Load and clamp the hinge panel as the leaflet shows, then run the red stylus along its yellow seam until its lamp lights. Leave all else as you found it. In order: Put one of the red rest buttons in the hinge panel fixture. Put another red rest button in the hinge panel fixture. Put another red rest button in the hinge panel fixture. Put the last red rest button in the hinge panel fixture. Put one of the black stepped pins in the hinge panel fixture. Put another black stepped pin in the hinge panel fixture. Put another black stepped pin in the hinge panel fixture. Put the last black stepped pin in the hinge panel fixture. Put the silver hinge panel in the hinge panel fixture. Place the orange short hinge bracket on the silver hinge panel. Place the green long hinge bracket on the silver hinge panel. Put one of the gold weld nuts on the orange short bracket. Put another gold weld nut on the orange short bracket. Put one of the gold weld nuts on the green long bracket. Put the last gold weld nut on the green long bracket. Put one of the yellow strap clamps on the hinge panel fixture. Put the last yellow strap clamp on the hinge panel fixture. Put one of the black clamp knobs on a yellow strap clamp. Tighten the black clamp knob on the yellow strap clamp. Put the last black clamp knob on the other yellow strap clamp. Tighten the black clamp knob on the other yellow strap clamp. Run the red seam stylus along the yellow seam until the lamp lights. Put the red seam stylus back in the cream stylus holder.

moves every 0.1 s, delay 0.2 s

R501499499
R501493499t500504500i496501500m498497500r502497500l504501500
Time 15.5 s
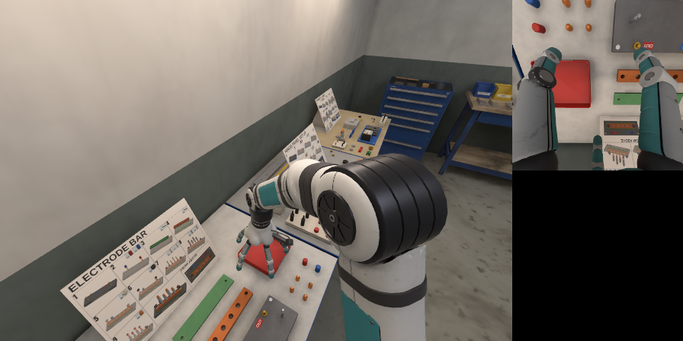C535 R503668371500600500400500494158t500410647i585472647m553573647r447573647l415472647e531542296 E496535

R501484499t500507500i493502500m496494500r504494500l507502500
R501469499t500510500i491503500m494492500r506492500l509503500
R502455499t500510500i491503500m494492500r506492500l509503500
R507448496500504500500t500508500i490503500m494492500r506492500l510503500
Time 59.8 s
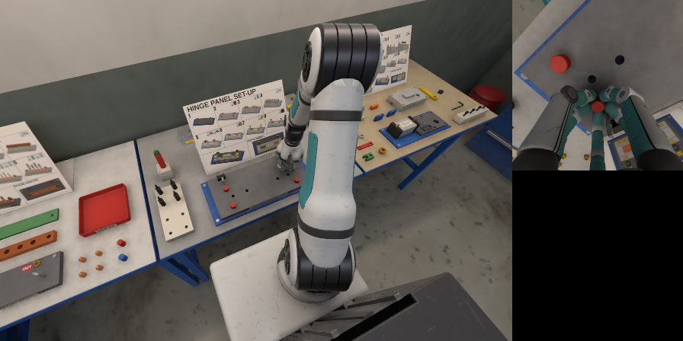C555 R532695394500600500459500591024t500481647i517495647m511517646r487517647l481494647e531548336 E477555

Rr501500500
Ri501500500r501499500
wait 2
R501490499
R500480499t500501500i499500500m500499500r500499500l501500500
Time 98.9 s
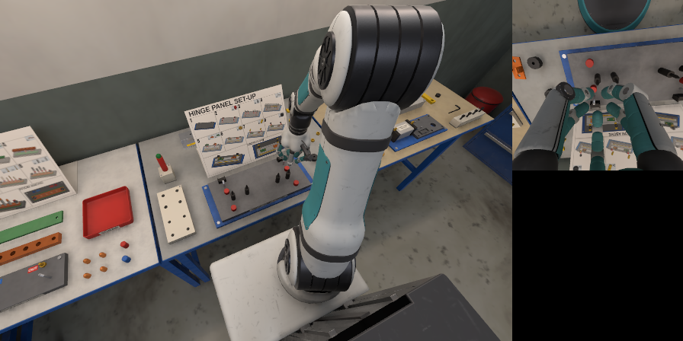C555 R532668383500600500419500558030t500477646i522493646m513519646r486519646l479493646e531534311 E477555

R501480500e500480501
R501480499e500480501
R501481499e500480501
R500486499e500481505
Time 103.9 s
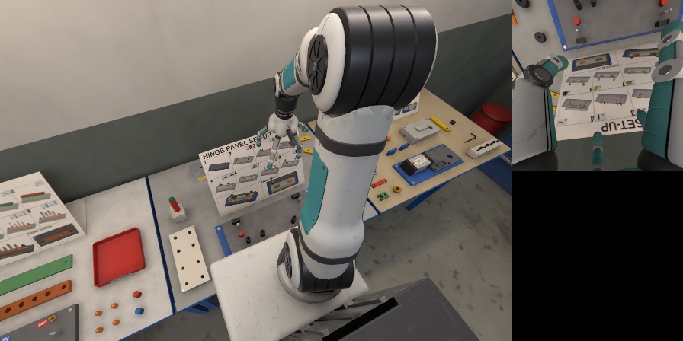C555 R519656391501600500424501566138t500423647i613463629m545562647r455562647l387464629e527533309 E477555

R464494520500508500500t500506500m493491500r507491500
R463497521500508501500t500507500m493491500r507491500
R463499521501508501500t500508500m493491500r507491500
R464500520501508501500t500508500m493491500r507490500
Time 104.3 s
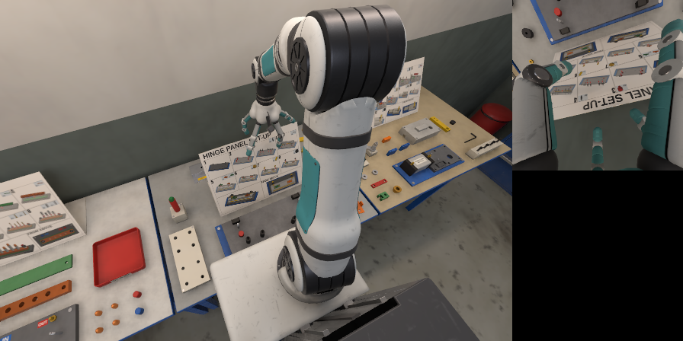C555 R504651399501600500432501573115t500431647i613463629m538552647r463552647l387464629e522535314 E477555

R464499520501508500500t500508500m493490500r507490500
R463500520500508500500t500508500m493490500r507491500
R463503520500507501500t500509500m497496500r503496500
R467509519500507501500t500509500m497496500r502496500
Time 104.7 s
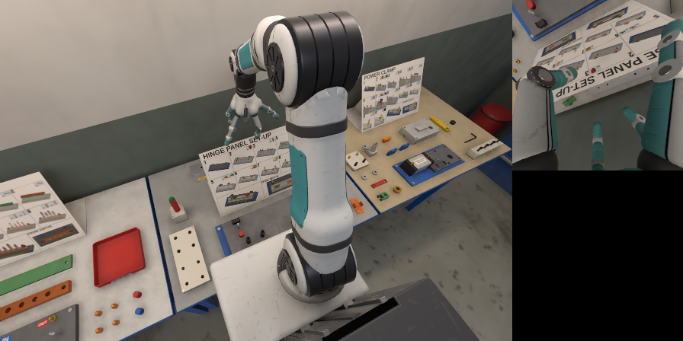C555 R488651408501600500442501581090t500441647i613463629m529541647r471540647l387464629e516540323 E477555

R471516517501506501500t500510500
R477526513501505501500t500501499
R483534509501504500500t500504499i498501502m497496499r503496499l502500502
R488540507500503500500t500503500i501500500m500499500r501500500l500499500
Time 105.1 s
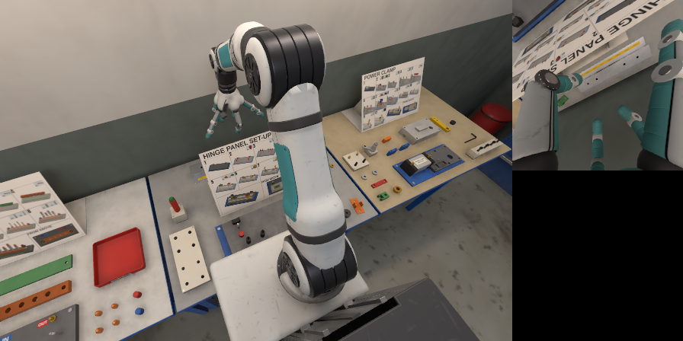C555 R473655416501600500450501587073t500452647i613463629m525535647r475535647l387464629e509548332 E477555

R491541505500502501500t500504500m501500500r500501500
R494541504501502501500t500500501m501501500r500501500l499500499
R494541503t500502500r499501500
R494541503501501500500m500501500
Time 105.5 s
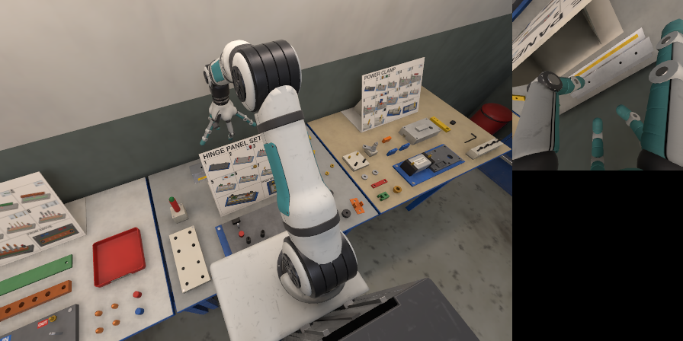C555 R467672420501600499455501589068t500456646i613463629m524533647r476533647l388463629e503557340 E477555

R495542503500501500500
R495542503500502501500
R495541503
R495537503501501500500
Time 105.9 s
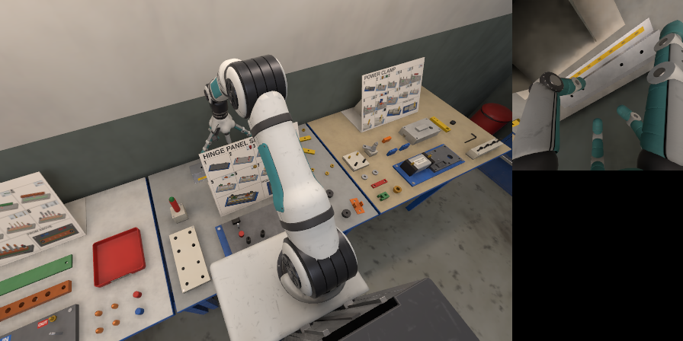C555 R464690422501600500456501590068t500458646i612464630m524534647r475534647l387463629e499568347 E477555

R496533502501501500500
R498524501
R499515501
hold
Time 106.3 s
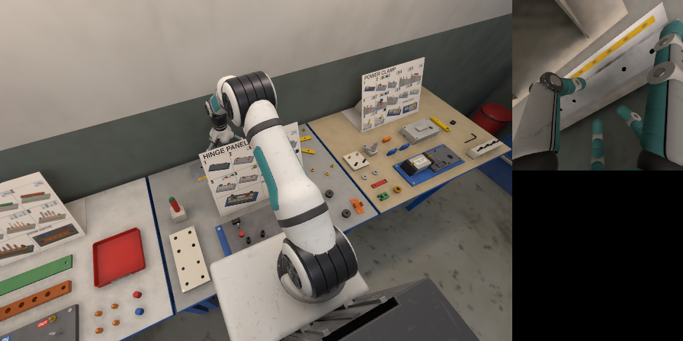C555 R461707423501600500458501591068t500458646i612464630m524534647r475534647l387463629e495579352 E477555

R501501499
hold
hold
hold
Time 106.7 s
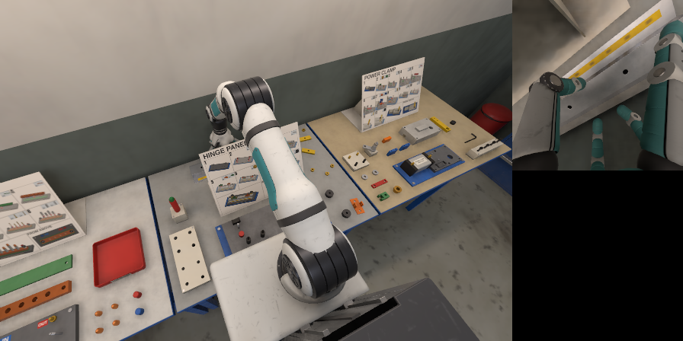C555 R461711423500600500459500591068t500458646i612464630m524534647r475534647l387463629e495582353 E477555

hold
R502498499
hold
R502499500
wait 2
R501505499
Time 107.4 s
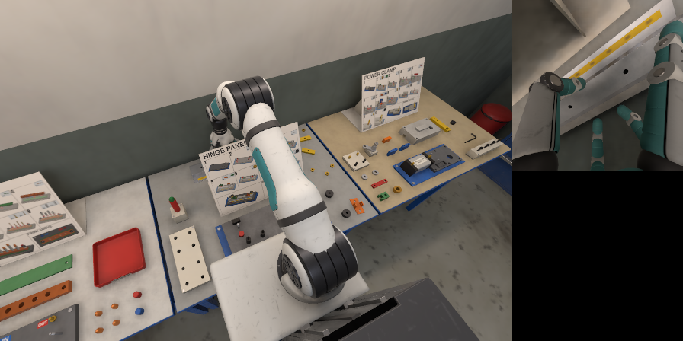C555 R461711423500600500459500591068t500458646i612464630m524534647r475534647l387463629e495582353 E477555

R501513499
R500523500
R500527500t500501500m499499500r501499500
R501524499t500505500m497496500r503496500
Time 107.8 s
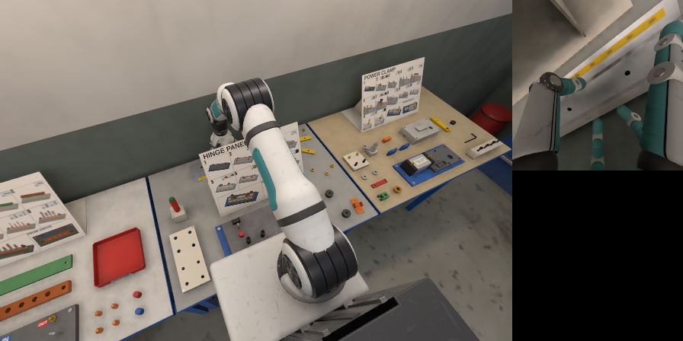C555 R461714423500600500459500591068t500458646i612464630m524534647r475534647l387463629e494584354 E477555

R501515499
R501507499t500505500m497496500r503496500
Rt500505500m497496500r503496500
Rt500505500m497496500r503496500
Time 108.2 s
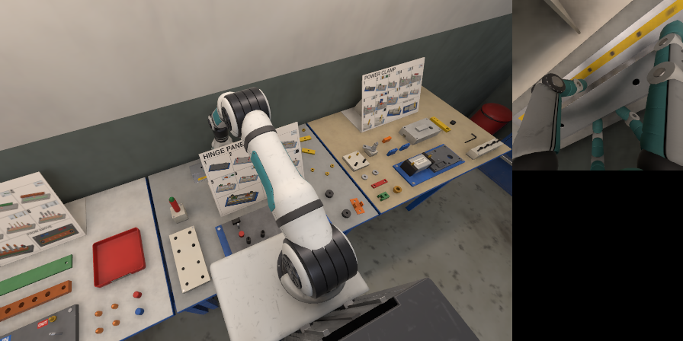C555 R461724423501600500459500591061t500462646i612464630m522531647r477531647l387463629e493591356 E477555

Rt500505500m497496500r503496500
Rt500504499i501500499m498497499r502497499l501500501
Rt500512495i498500501m494491496r506491496l503501503
Rt500520490i495501504m490485492r510485492l506502505
Rt500521490i494502505m489483492r511484492l506502505
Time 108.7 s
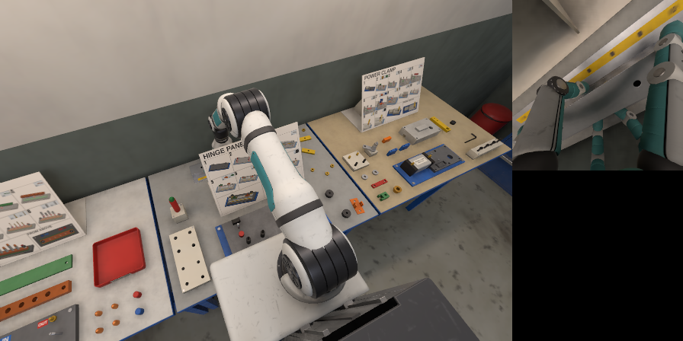C555 R460724423500600500459500591053t500465647i612464630m520528647r480528647l387463629e493591356 E477555

R501497500t500522490i495502504m490483492r510483492l506502505
R501488500t500521490i496502503m491482492l506502505
R502477500m492482492r507483493l506502505
R502459499i498502501m493482492l506503505
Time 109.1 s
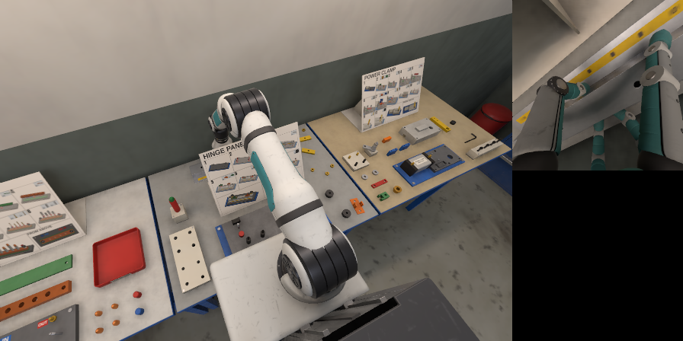C555 R461724423500600500458500591049t500467646i604465637m517528646r483528646l393465634e493592356 E477555

R503444497
R504437496m494481492r506482492l506503504
R505438495
R505440495l506504504
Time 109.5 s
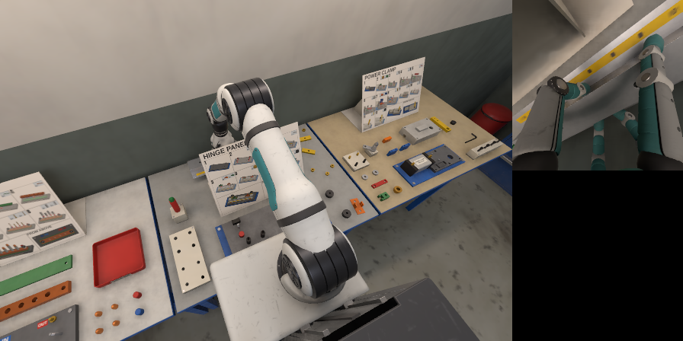C555 R461710422500600500459500591049t500468646i599466640m517528646r483528646l396465637e495580352 E477555

R505441495m495480492r506481492l506504504
R507441493
R508441491r505481492l506504504
R509441490
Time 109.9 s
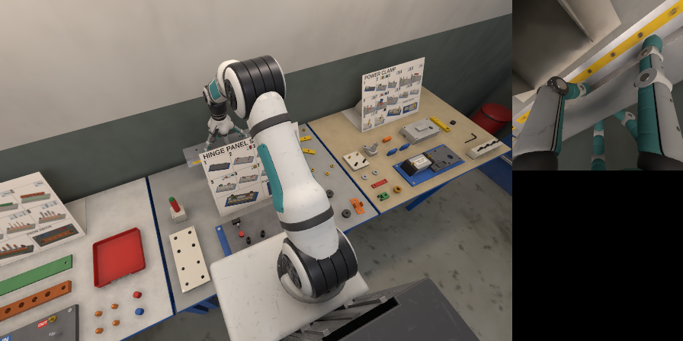C555 R463686420500600500459500591049t500468646i598466641m517528646r483528646l400465638e499565344 E477555

R510442489
R513447485m496479492r504480492l506505504
R518454479
R526469469
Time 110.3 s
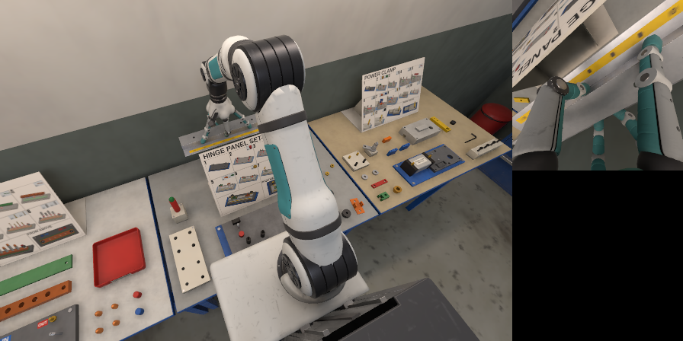C555 R466662417500600501459500591049t500468646i598466641m517528646r483528646l402465639e505552334 E477555

R534483461
R537493457499501500500t500521490m496479492l506505504
R537497456
R536504457m497479492r503480493
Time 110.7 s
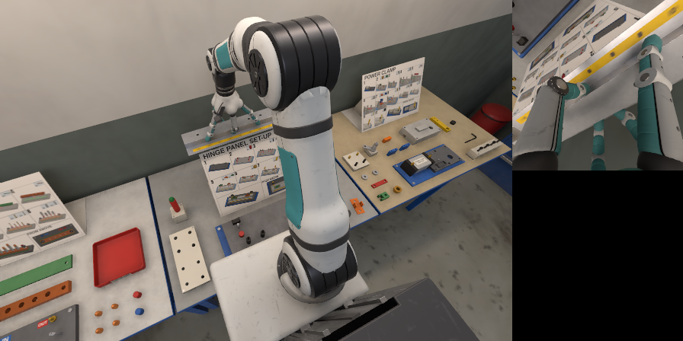C555 R476649404500600501459499591049t500468646i598465641m517528646r483528646l403465640e513540320 E477555

R534512460
R529525466
R525536471
R521543475r502480492l506505504
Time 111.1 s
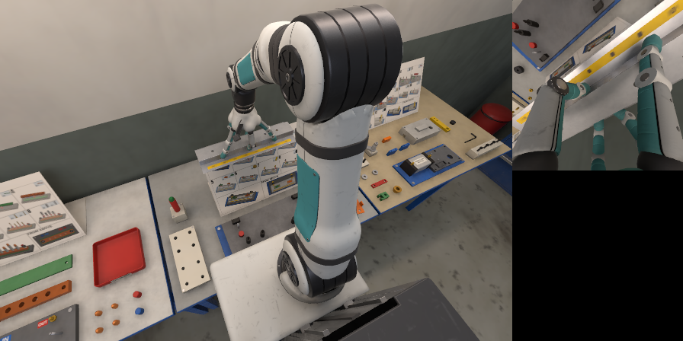C555 R491652387500600500459499591049t500468646i598465641m518528647r483528646l404466641e520533307 E477555

R519545477500501500500
R517545479
R516544481
R512534486t500522489m498479491r501480492l506506504
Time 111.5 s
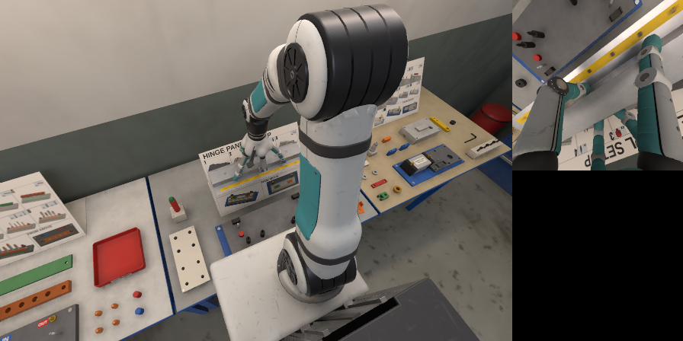C555 R500671376500600500460500591049t500468646i598465641m518528647r483528646l405466641e521534309 E477555

R508522490
R505508495
R503500497m499479492r500479492
hold
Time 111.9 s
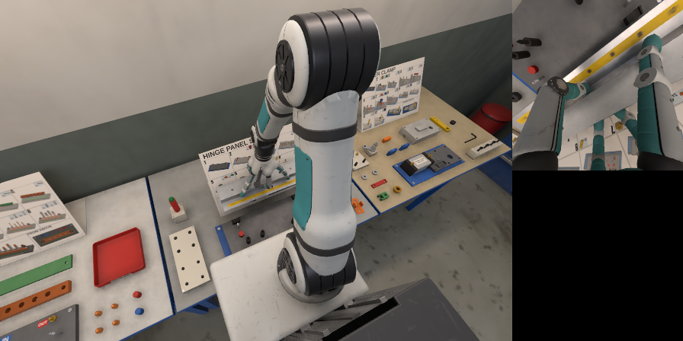C555 R505687370500600500460500592049t500468646i598465641m518528646r483528646l406466642e520537318 E477555

hold
B499500500
B492500500
Rt500523489r499479493 B478500500
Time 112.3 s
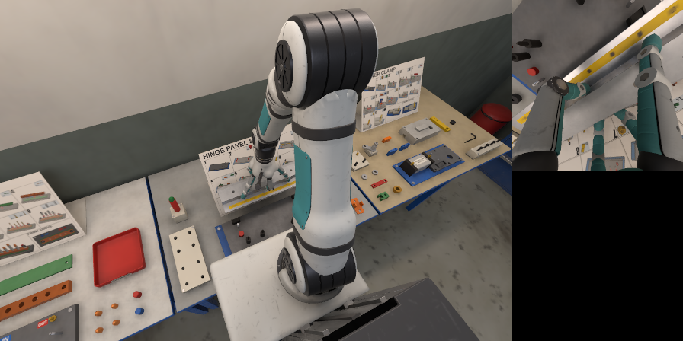C555 R505688370500600500460500592049t500468646i598465641m518527646r483528646l407466642e520538319 E477555

B462500500
B450500500
B444501500
Rt500522489m500479492r498479492 B444501500
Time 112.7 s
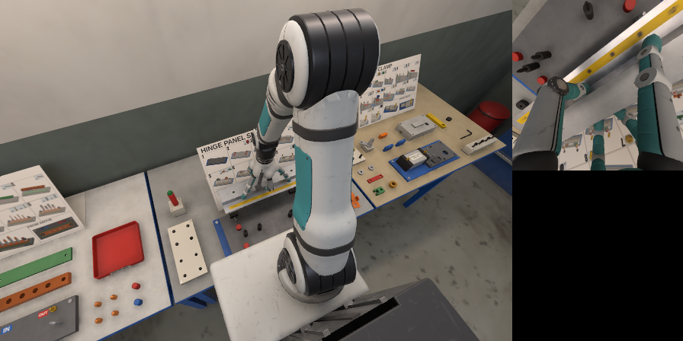C555 R506688368500600500460500592049t500468646i598465641m518528647r482528647l407466642e519537319 E477555

B449500500
B459500500
B473500500
B489500500
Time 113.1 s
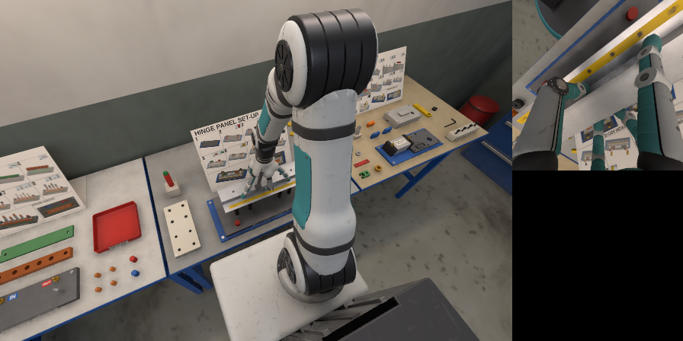C555 R505688370500600501460499592049t500468646i598465641m518527647r482528646l407466642e518538322 E477555

hold
Rm501478492r497479492
hold
hold
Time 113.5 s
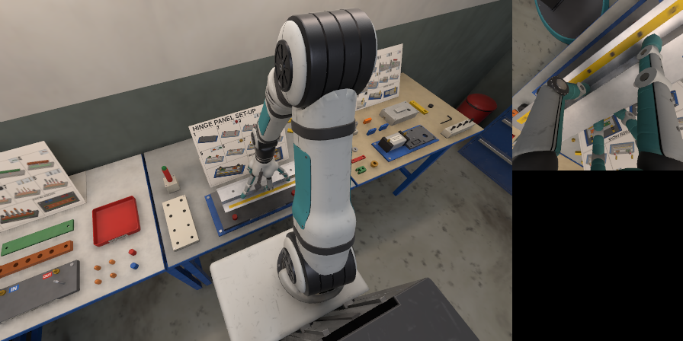C555 R505688370500600500460500592049t500468646i598465641m518528647r482528646l407466642e519538319 E477555

hold
R500503498
R499511498500499500500m502478492r496479493
R498522497
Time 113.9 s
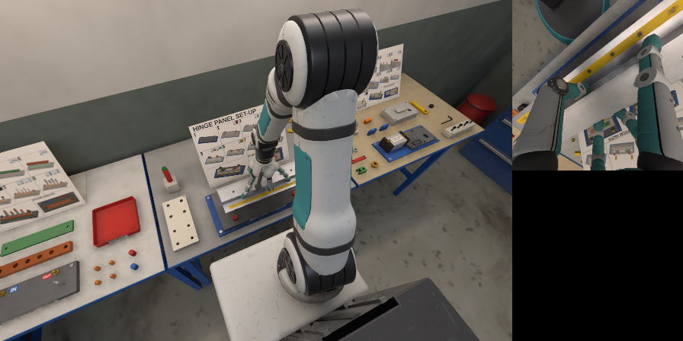C555 R505688370500600500460499592049t500468646i598465641m518527647r482527646l407466642e519538319 E477555

R499529496500499500500
R500526497
R501516498
R501505499
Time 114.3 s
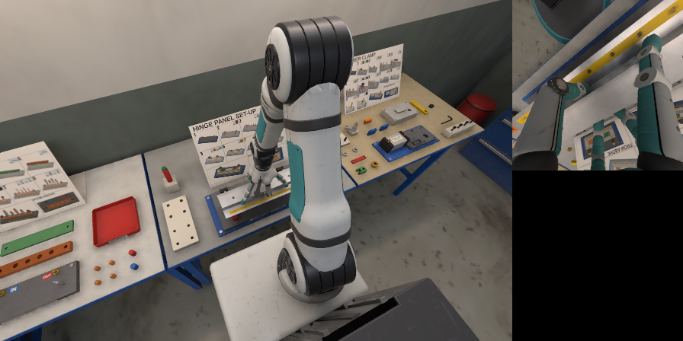C555 R505700368500600500459500591049t500468646i598465641m518527647r482527646l407466642e517543327 E477555

R501499499
hold
Rt500522490m503478492r495478493
hold
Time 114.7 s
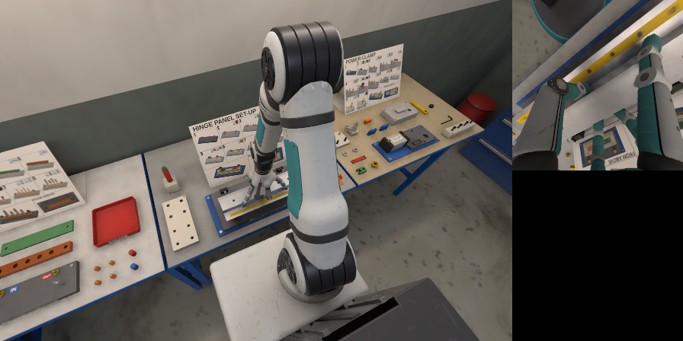C555 R505703368500600500459500591049t500468646i598465641m518527647r482527646l407466642e515546331 E477555

hold
R500502500
R500507500
R500508500
R501507500
R501507499
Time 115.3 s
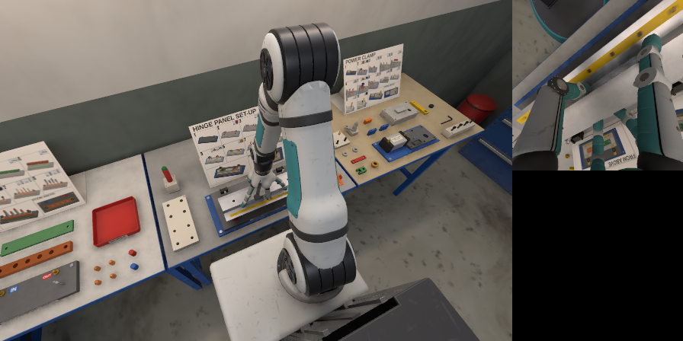C555 R504705369500600500459500591050t500467646i598465641m518527647r481527646l407465642e515547333 E477555

R501509499
R501509499
R501507499
R501502499
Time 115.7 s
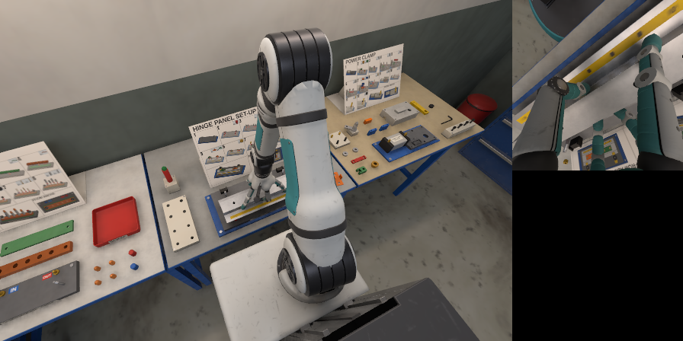C555 R504710369500600500459500591050t500467646i598465641m518527647r481527646l407465642e514551337 E477555

hold
R501498499
hold
R501500500t500517492i502502500m499484494r500485495l503504502
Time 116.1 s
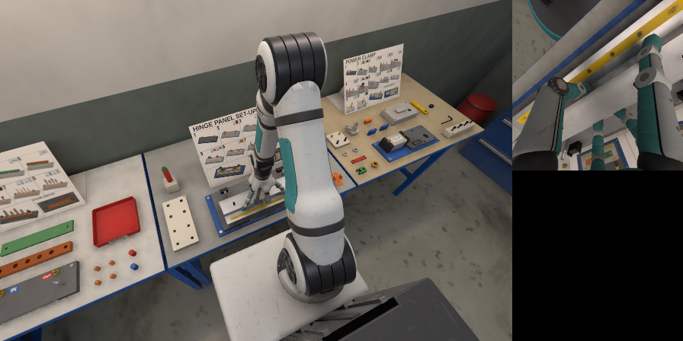C555 R504713369500600500459500591050t500467646i598465641m518527647r481527646l407465642e513553339 E477555

Rt500506498i501501500m500495499r500495499l501501501
R501499499t500499500i499500500m501500500r499500500l500501500
Ri499501501m501500500r499500500l500501500
Ri500501500m501500500r498500500
R501499500t500499500i500501501m501500500r498500500
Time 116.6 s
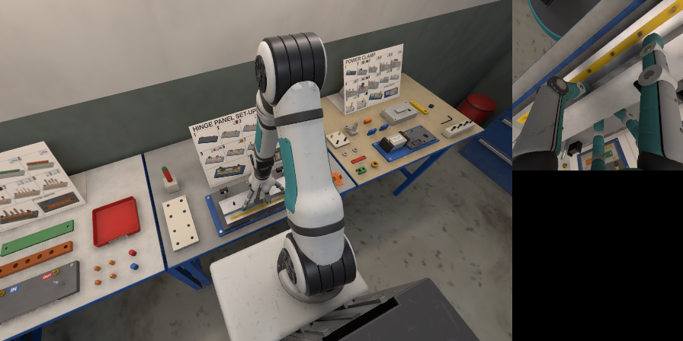C555 R504713369500600500459500591052t500466647i597464641m518529647r482529646l407465642e513553339 E477555

Rt500497500i500501500m503502500r497502500l499501500
Rt500494500i506500496m505504500r495504500l494501497
Rt500496500i507501495m505504500l492502496
Ri513500490m503502500r498502500l486500492
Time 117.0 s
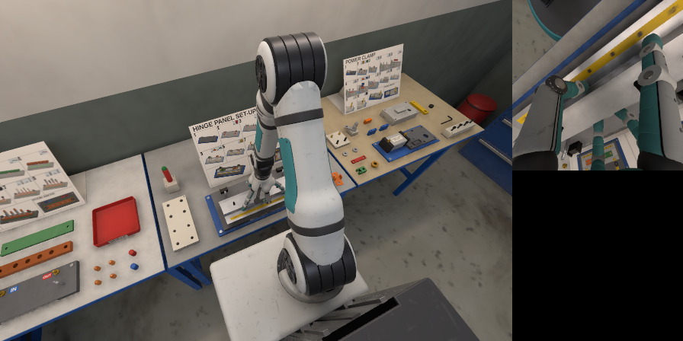C555 R504713369500600500459500591057t500463647i598464641m520530647r479530647l406465642e513553339 E477555

R501495499i511501492m501500500r499500500l487501491
R501487499i512500490r500499500l488500491
R506477501500498500500t500504500i505499495m497496500r502497500l492498493
R514470503500496500500t500505500i501498499m497495500r503496500l496498496
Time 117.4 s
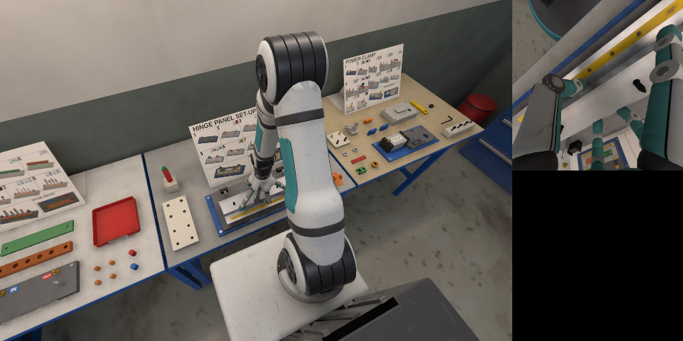C555 R504711369500600500459500591065t500460647i611465631m524533647r476533647l392465633e513552339 E477555

R526471507500492500500t500505500m497495500r503496500l499499499
R539478512499487500500t500501500m499499500r501498500
R547485515499485500500t500506498i497501502m496495498r503496498l502500502
R550489516500484500500t500502500i499500501m499499500r501499500l501500501
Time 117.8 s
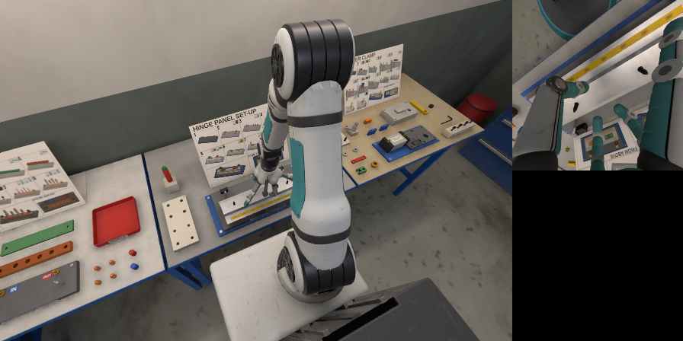C555 R512700372500600501451499587054t500465647i614463628m521528647r479529647l386464628e519545331 E477555

R550493516500483499500t500503499m498498499r501498499l501500501
R550496516500483499500t500506498i496501503m496495498r504495499l503501503
R550500515500484499500t500499501i500501500m500500501r500500501l500500499
R550505515501484499500i501500499m501502501
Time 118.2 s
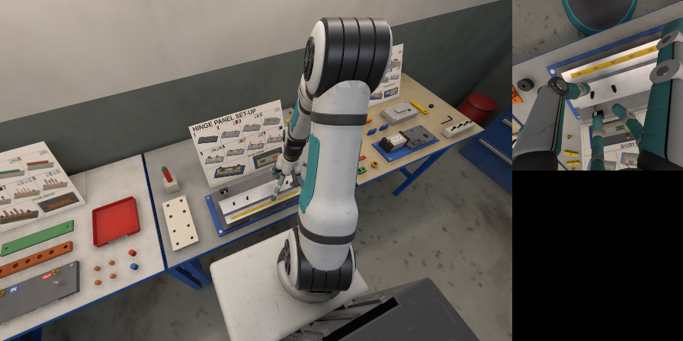C555 R533696379499600500431500572049t500469646i613463629m519526646r480527646l387464629e530543330 E477555

R549510516501483499500m502503501l498499498
R549513515500484500500l498499498
R548514515500484500500
R548514515500484499500l498499498
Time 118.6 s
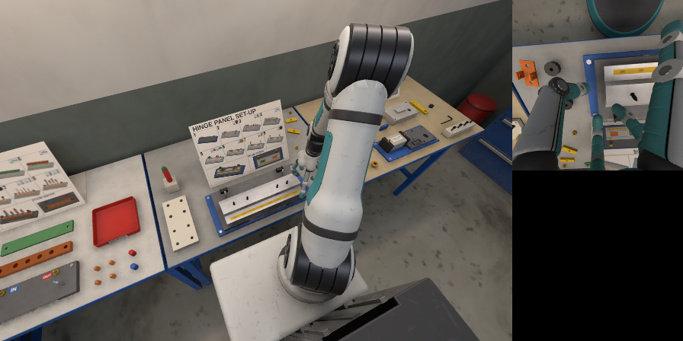C555 R554699386500600500415500553049t500468647i612463629m519526647r481527647l390464632e541547334 E477555

R548514515501484499500
R547515514501484499500
R547515514501485499500
R546514514500485499500
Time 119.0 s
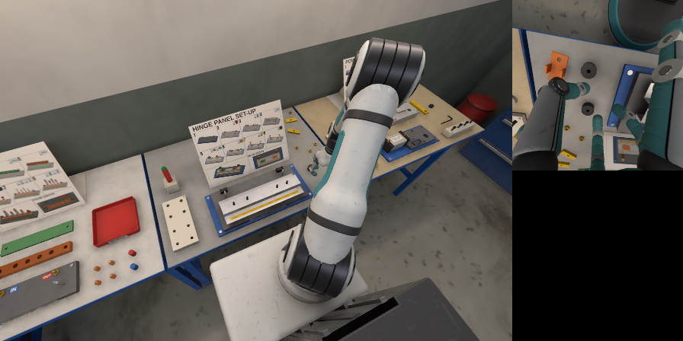C555 R574705392499600500405499532050t500467647i613463629m519527646r480527647l387463629e553556340 E477555

R539511512500487499500
R527507508501491500500
R515504504501495500500
R506501500500498499500
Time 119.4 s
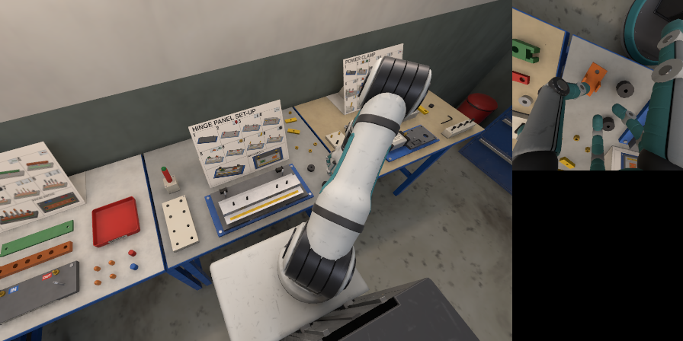C555 R592711398500600499401500512050t500467647i613463629m519527646r480527647l387463629e563566344 E477555

hold
hold
hold
R499499499
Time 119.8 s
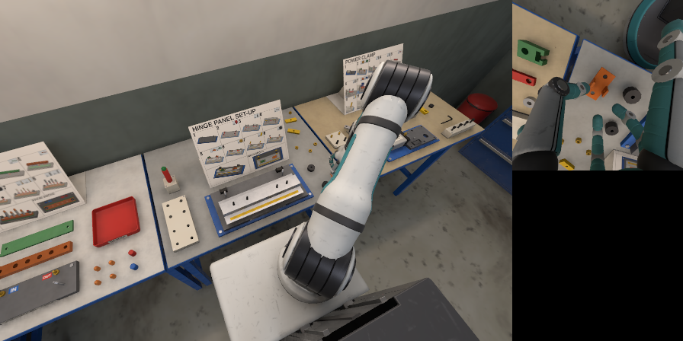C555 R595712399500600500400500509050t500467647i613463629m519527646r480527647l387463629e565568345 E477555

hold
R497499499
hold
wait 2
R500505498501499500500
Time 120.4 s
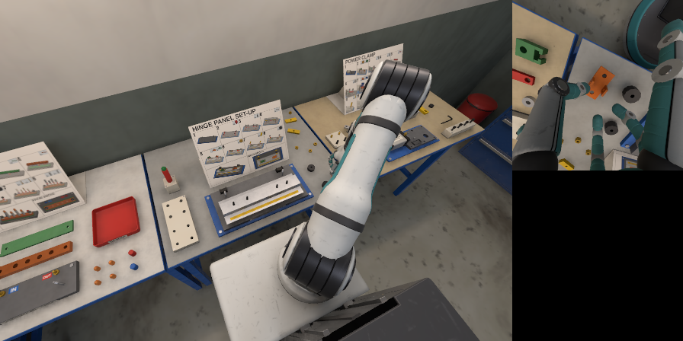C555 R594712399500600500400500509050t500467647i613463629m519527646r480527647l387463629e565568345 E477555

R501512498
R502519498500499500500
R502523499500498500500t500503500m499499500r501498500
R501520499t500506500m497496500r503495500
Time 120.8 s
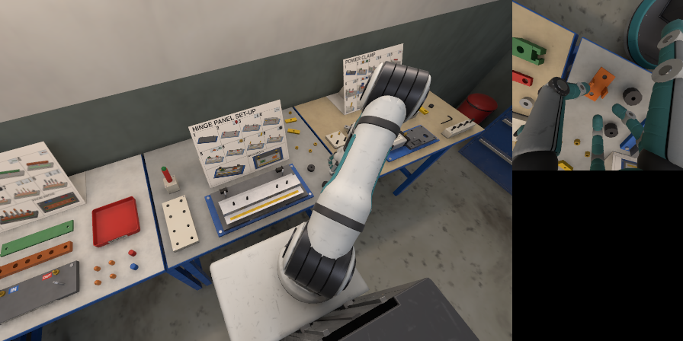C555 R594715399500600500400500508050t500467647i613463629m519527646r480527647l387463629e565570346 E477555

R500512499m495493500
R499504498t500506500m497496500r504495500
R499500498t500505500m497496500r504495500
Rt500503499m499499499r502498499
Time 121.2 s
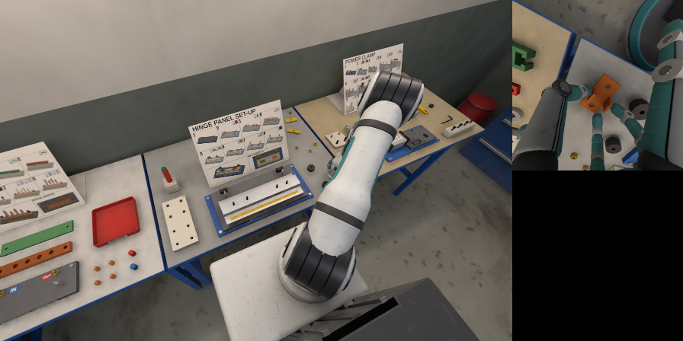C555 R595723399500600500400500506041t500472647i613463629m517524647r483523647l387463629e567576349 E477555

Rt500505497i497501502m498496498r502497498l502501502
Rt500508496i494502505m496493497r503496497l506502505
Ri494502505m496493496l507502506
R500499499t500507497i494502505m495492496r503496498l506502505
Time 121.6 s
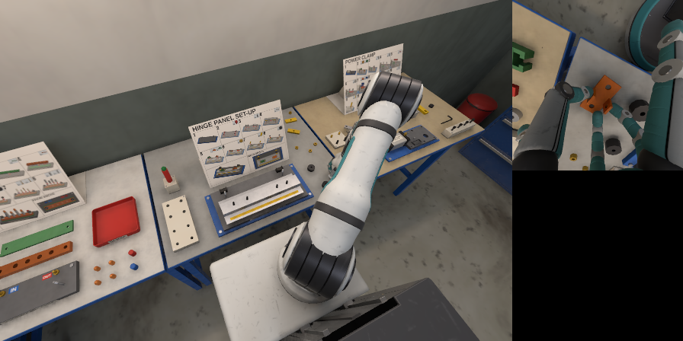C555 R595723399500600500400500506034t500475647i612464630m515522647r486519646l387463629e567576349 E477555

Ri494502505m495491496l506502505
Ri494502504l506502505
Rt500507497i494502504l506502504
Ri494502504l506502504
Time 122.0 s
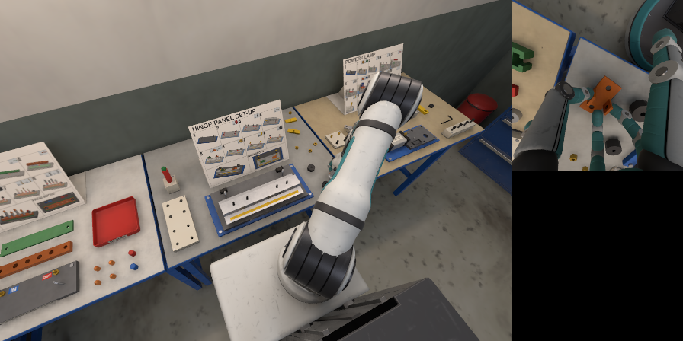C555 R595724399500600500400500506030t500477646i604466636m514522646r489515644l395466636e567576349 E477555

R500498499i493502504
Ri493502504l505502503
Ri493502504m496490496l505502503
hold
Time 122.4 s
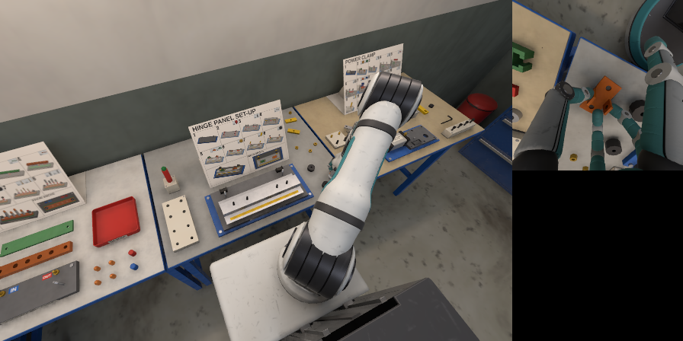C555 R595724399500600500400500506029t500477646i597468641m514522646r489514643l402468641e567576349 E477555

Ri496501502l503501502
R499494498
R499486498500501500500
R493477497500504500500
